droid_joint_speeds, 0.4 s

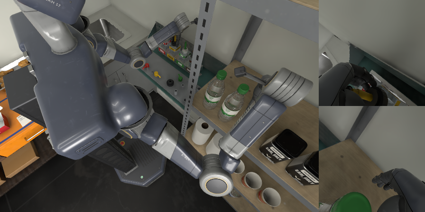R joints 63 69 -42 94 70 -99 -6, 493 -356 1230, 0 0 -100, 94 34 0, 96, tips 15 -12 123, 21 106 124, 4 106 125, -13 107 122, -28 104 102. L joints -2 47 -12 65 -30 -107 75, 595 248 1039, -1 0 -100, -25 -97 0, 47, tips 15 -16 125, 24 -78 125, 6 -78 125, -10 -40 66, -21 -39 60. Torso joints 716. Base. Camera 59 -432 1744, 23 43 -87, 82 -57 -7

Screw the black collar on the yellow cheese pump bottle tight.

[0.00, 0.00, 0.00, 0.01, 0.00, 0.00, 0.00, 0.00, 0.000, 0.000, 0.000, 0.000, 0.000, 0.000, 0.000, 0.000, 0.000, 0.000, 0.000, 0.000, 0.000, 0.000, 0.000, 0.23, -0.30, -0.10, 0.52, 0.30, 0.41, -0.92, 0.73, 0.003, -0.008, -0.002, -0.001, 0.015, -0.001, 0.000, 0.003, 0.000, 0.000, 0.000, 0.000, 0.000, 0.000, 0.000, 0.000, 0.000, 0.000, 0.000]
